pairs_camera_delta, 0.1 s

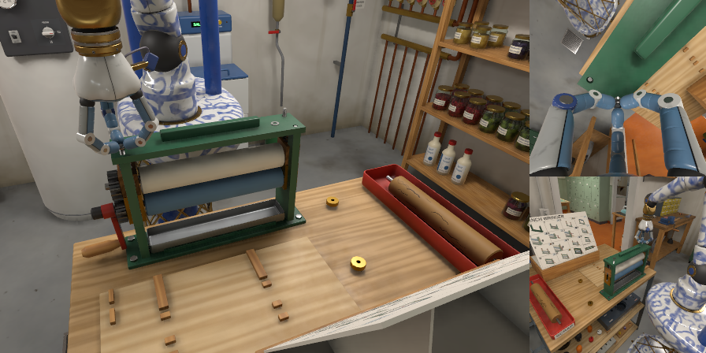R -228 -45 562, -2 84 54, 53 47 -70, 10, tips 0 -13 132, 11 6 132, -12 7 132. Base. Camera 519, 2 -84 -54

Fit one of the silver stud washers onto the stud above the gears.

position x=+0 y=+3 z=+2 grip=-10 thumb thumb_x=+0 thumb_y=+2 thumb_z=-1 index index_x=-4 index_y=-1 index_z=-2 middle middle_x=+3 middle_y=-1 middle_z=-2 | base forward=+0 left=+0 turn_left=+0.0
